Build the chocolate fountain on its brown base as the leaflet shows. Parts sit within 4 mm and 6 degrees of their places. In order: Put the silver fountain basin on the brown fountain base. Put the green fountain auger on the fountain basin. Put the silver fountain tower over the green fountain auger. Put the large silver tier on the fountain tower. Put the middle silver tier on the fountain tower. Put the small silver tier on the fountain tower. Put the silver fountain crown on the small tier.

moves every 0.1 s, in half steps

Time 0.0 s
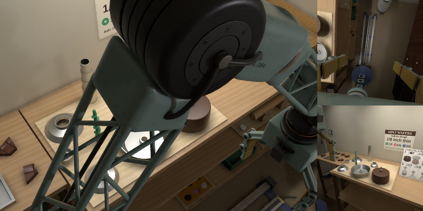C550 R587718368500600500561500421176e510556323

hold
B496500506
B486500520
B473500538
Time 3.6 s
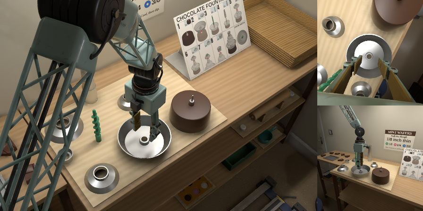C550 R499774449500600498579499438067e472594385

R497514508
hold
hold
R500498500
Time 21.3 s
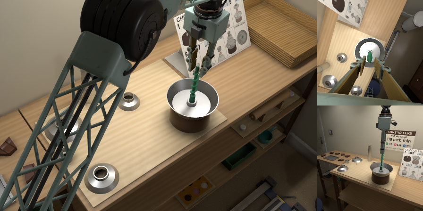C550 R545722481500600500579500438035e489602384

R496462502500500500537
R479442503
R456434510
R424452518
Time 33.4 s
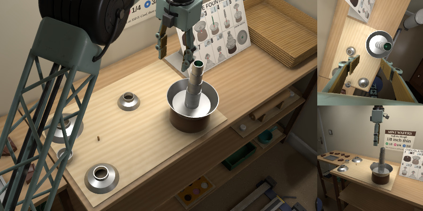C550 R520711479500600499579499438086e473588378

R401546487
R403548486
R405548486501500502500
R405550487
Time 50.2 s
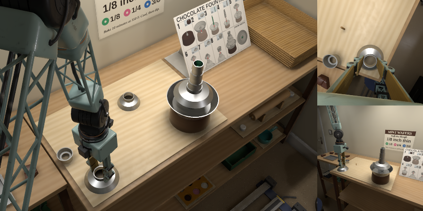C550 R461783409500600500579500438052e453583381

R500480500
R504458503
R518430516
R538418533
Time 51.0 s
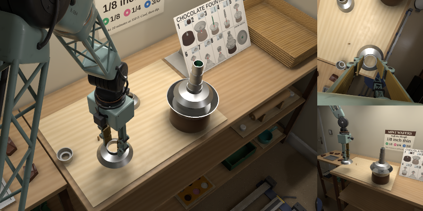C550 R475754421499600499579500438052e455570364

R566424555
R567424557
R568424559
R568426559
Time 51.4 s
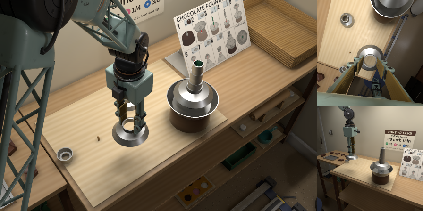C550 R488738433499600499579500438052e459567359

R568428559
R568428559
R570430558
R570430558
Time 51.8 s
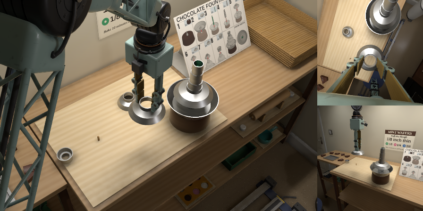C550 R502723445499600499579500438052e463568358

R569430562
R571430561
R571434561
R572436563
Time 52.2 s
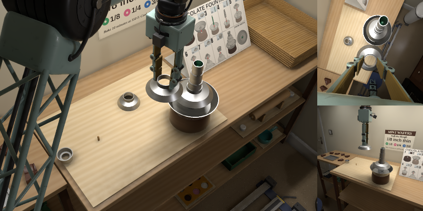C550 R517708457499600499579500438052e469572362

R575438564
R577444565
R579452569
R579464569
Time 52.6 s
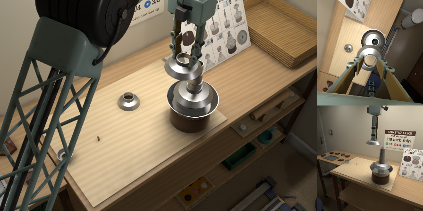C550 R532696471499600499579500438052e477582370

R572494563
R561524553
R536540534
R516536515
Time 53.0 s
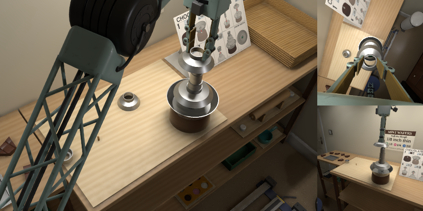C550 R543700480499600498579500438052e486595379

R504520503
R500510500
hold
hold
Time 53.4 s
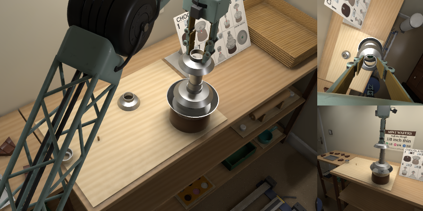C550 R543702480500600500579500438052e485594379

R504512505
R508526507
R513548514
R514560515
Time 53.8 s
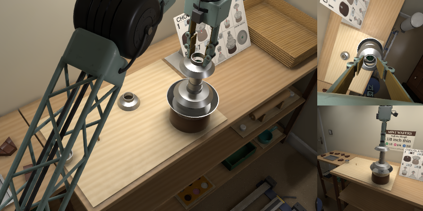C550 R545708481500600499579500438052e487598381

R510562511
R504556503
R499536498
R500522500
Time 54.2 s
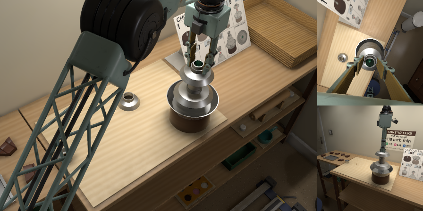C550 R545719482500600500579500438052e489602384

R500510500
hold
hold
R497500499
R497504499
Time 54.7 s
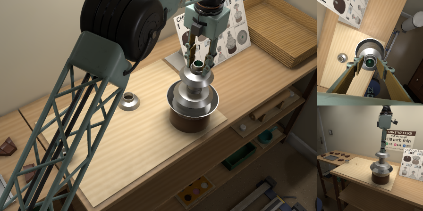C550 R545720482500600500579500438052e489602384

R497508499
R500512500
R500522500
R500534500
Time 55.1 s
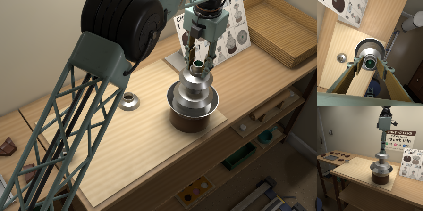C550 R545723482500600500579500438052e489603385

R500544500
R500544500
R500534500
R500520500
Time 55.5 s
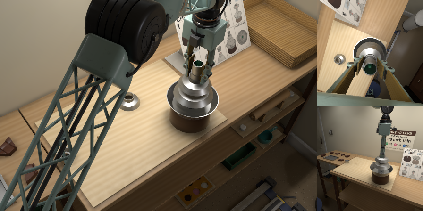C550 R545732482500600500579500438052e490606386

R499508498
hold
R500502500
hold
R500502500500500500524
hold
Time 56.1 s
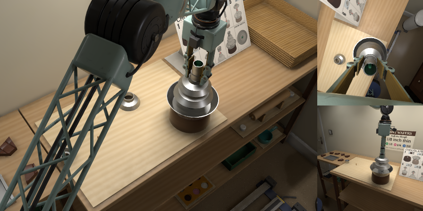C550 R545732482500600500579500438052e490606386

hold
hold
hold
hold
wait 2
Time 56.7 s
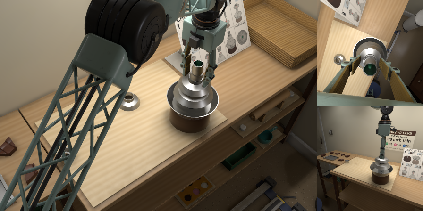C550 R545732482500600500579500438076e490606386

R501482502
R501458502
R500426500
R497404499500500500497
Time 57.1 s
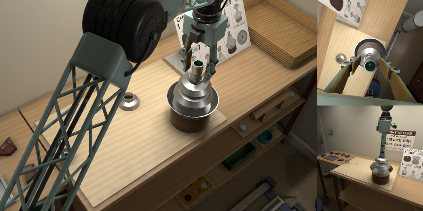C550 R545724482500600500579500438076e489603385

R487396502
R470410507
R438448518
R409492528
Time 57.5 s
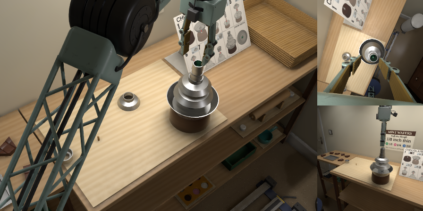C550 R539706484500600501579500438073e484597382

R393520531
R395532530
R398536528
R401542529
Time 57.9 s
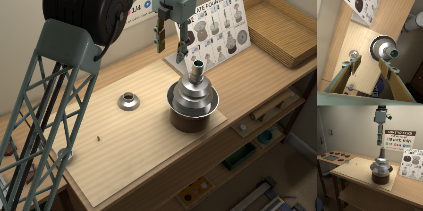C550 R517712490501600500579499438073e472595386

R402548527
R406556527
R415568525
R424576523
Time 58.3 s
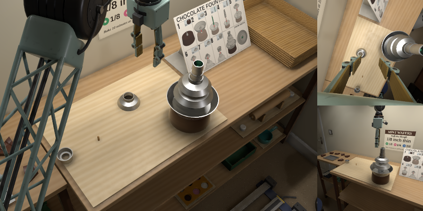C550 R498724496501600499579499438073e463597391

R433584518
R442592514
R453602513
R463604511
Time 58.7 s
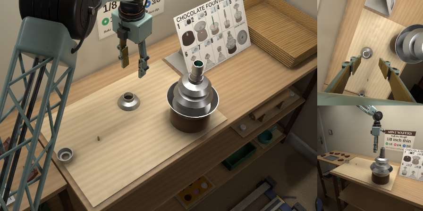C550 R485743499501600499579499438073e458604399

R472606507
R478606506
R486598504
R494588501
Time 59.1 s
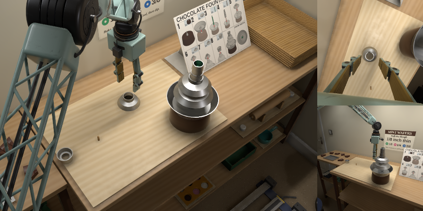C550 R480765501500600499579499438073e457615406

R498564501
R500540500
R498516501
R500504500
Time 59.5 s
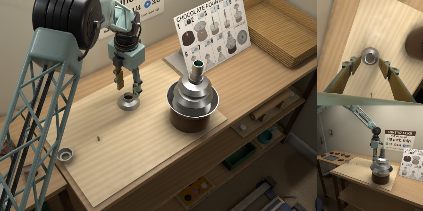C550 R480775501500600500579500438073e457620409

R500500500
hold
R500502500
R502510499
R502520499
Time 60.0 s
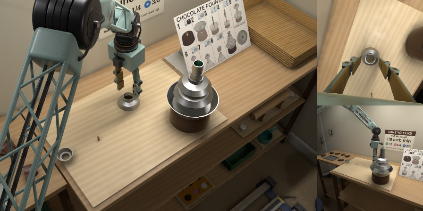C550 R480775501500600500579500438073e458620409

R502530499
R500534500
R500528500
R500518500
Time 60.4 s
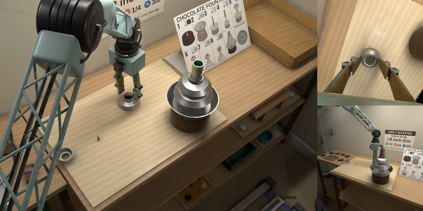C550 R480782501500600500579500438073e458624411

hold
hold
hold
R500500500500500500463
hold
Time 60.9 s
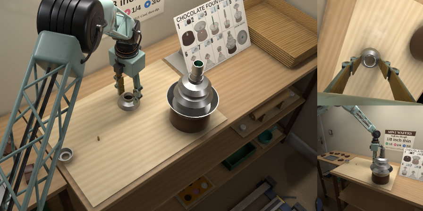C550 R480783501500600500579500438073e458624411

hold
hold
hold
hold
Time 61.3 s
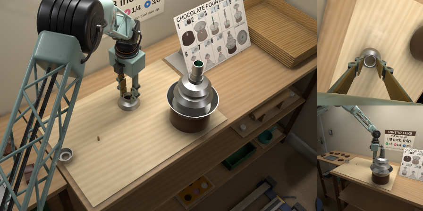C550 R480783501500600500579500438046e458624411

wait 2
R500480500
R502458499
R502422499
R504400498
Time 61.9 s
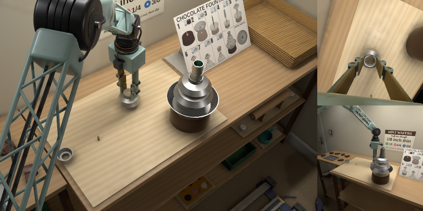C550 R481774501500600501579500438046e458619408

R507386497
R512384497
R515388495
R521388492
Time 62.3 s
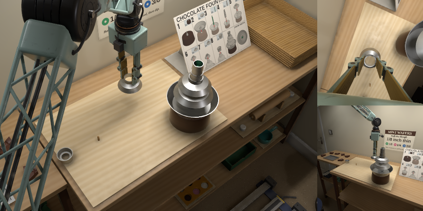C550 R483751500500600501579500438046e457606400

R527388492
R535392490
R542398487
R551400482
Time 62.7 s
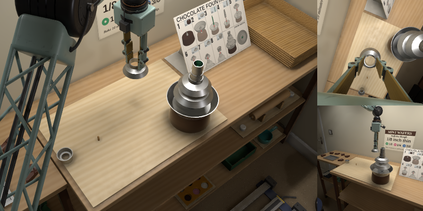C550 R489728498500600501579500438046e459597393

R563406479
R573416476
R583430474
R590438470
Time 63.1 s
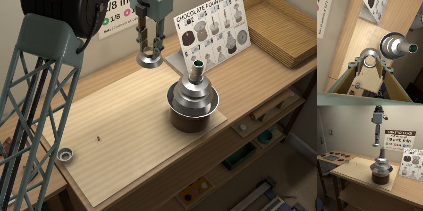C550 R504710493500600500579501438046e466592386

R597448467
R601460465
R603466464
R603472464
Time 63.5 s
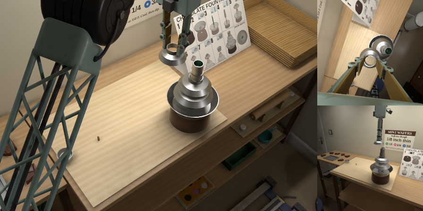C550 R525700485499600500579501438046e476591381

R597486467
R585502473
R554518483
R527522492
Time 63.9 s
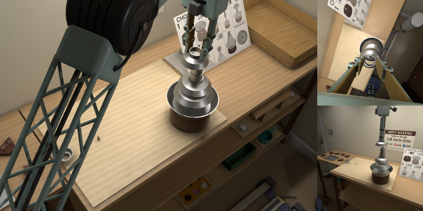C550 R542700480498600500579501438046e485594379

R507516497
R500506500
hold
hold
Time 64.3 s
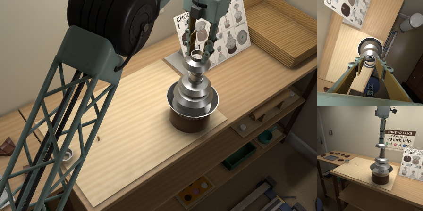C550 R543702479500600500579500438046e485594379

R505514506
R510526513
R515536517
R511532515
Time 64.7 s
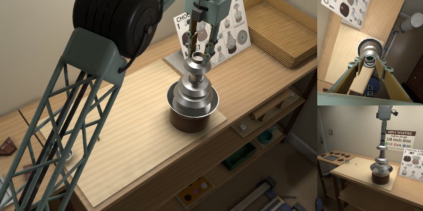C550 R545706481500600499579500438046e487598382

R505530506
R501534502
R500544500
R500552500
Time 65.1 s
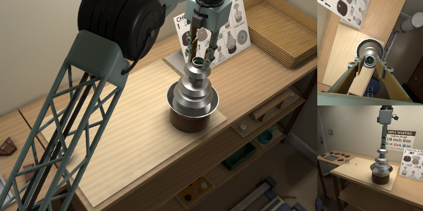C550 R545714482500600500579500438046e488601383

R500546500
R500528500
R500512500
hold
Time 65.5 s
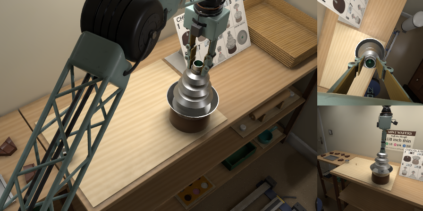C550 R545721482500600500579500438046e489603384

hold
R500500500500500500523
hold
hold
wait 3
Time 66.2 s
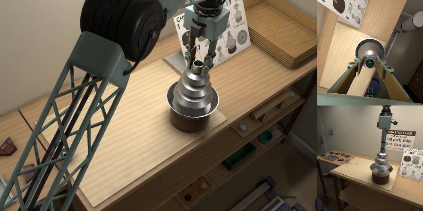C550 R545721482500600500579500438048e489602384

hold
hold
hold
hold
R500482500
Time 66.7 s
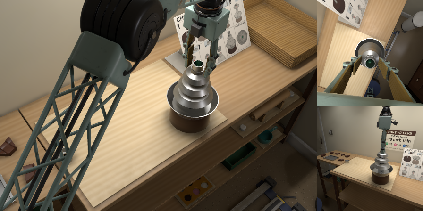C550 R545721482500600500579500438069e489602384

R500460500500500500516
R492430497
R480420492
R449444476
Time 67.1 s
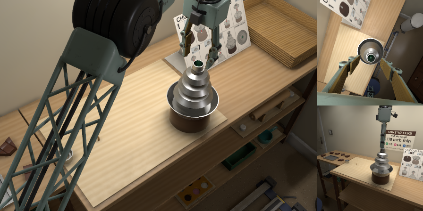C550 R543707481500600500579500438085e487597381

R418486464
R402518458
R404530457
R409540457
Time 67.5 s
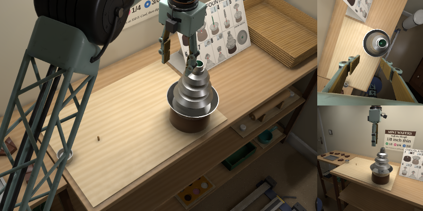C550 R523711472501600501579500438086e475584374

R410546459
R410548461
R410546461
R410550461
